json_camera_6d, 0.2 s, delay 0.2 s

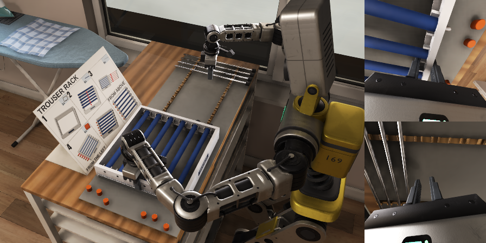R 127 -211 1641, 2 72 70, -14 69 -71, 22. L -143 209 1242, 1 71 70, -40 65 -65, 24. Base. Camera 1063, -2 -71 -70
{"right": {"position": [0.127, -0.211, 1.641], "rotation": [0.989, 0.090, -0.114, -0.145, 0.692, -0.707], "gripper": 0.022}, "left": {"position": [-0.143, 0.209, 1.242], "rotation": [0.918, 0.268, -0.292, -0.396, 0.647, -0.652], "gripper": 0.024}, "base": [0.000, 0.000, 0.000]}

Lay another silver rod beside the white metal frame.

{"right": {"position": [0.133, -0.247, 1.683], "rotation": [0.918, 0.267, -0.292, -0.396, 0.648, -0.650], "gripper": 0.022}, "left": {"position": [-0.142, 0.207, 1.243], "rotation": [0.917, 0.270, -0.294, -0.399, 0.644, -0.652], "gripper": 0.000}, "base": [0.000, 0.000, 0.000]}
